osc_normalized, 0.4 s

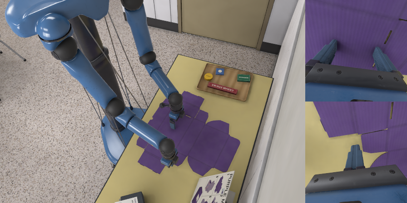R 595 -160 807, 0 4 -100, -19 98 4, 0. L 440 85 775, 0 0 -100, -19 98 0, 94. Base. Camera 1016 -551 2189, -45 37 -81, 74 67 -11

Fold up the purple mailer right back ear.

[-0.019, 0.009, -0.168, -0.056, -0.003, 0.000, 1.00, 0.000, 0.000, 0.000, 0.000, 0.000, 0.000, -1.00, -0.002, 0.000, 0.000]
